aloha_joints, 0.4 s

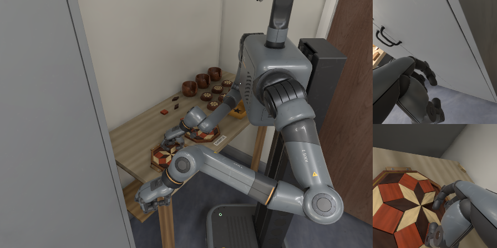R joints -3 27 -54 114 -21 -72 67, 417 -75 18, 1 0 -100, 100 -8 1, 14, tips 17 25 107, 26 67 110, 6 44 66, -13 42 59. L joints -21 53 0 135 26 -70 42, 446 364 172, 0 1 -100, -98 -18 -1, 13, tips 17 -26 108, 26 -67 109, 6 -44 74, -13 -40 67. Torso joints 753. Base. Camera 331 872 868, 2 -80 -59, -100 -1 -1
[-0.366, 0.931, 0.003, 2.356, 0.457, -1.220, 0.729, 0.13, 0.017, -0.026, 0.108, 0.026, -0.067, 0.109, 0.006, -0.044, 0.074, -0.013, -0.040, 0.067, -0.051, 0.474, -0.937, 1.985, -0.364, -1.265, 1.161, 0.15, 0.017, 0.025, 0.107, 0.026, 0.067, 0.110, 0.006, 0.044, 0.066, -0.013, 0.042, 0.059, 0.753, 0.000, 0.000, 0.000]

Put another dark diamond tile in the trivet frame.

[-0.366, 0.931, 0.002, 2.358, 0.455, -1.222, 0.731, 0.13, 0.017, -0.026, 0.108, 0.025, -0.067, 0.109, 0.006, -0.044, 0.075, -0.013, -0.040, 0.067, -0.069, 0.514, -0.897, 2.081, -0.326, -1.305, 1.116, 0.17, 0.017, 0.024, 0.107, 0.026, 0.068, 0.110, 0.006, 0.043, 0.069, -0.013, 0.041, 0.062, 0.753, 0.000, 0.000, 0.000]
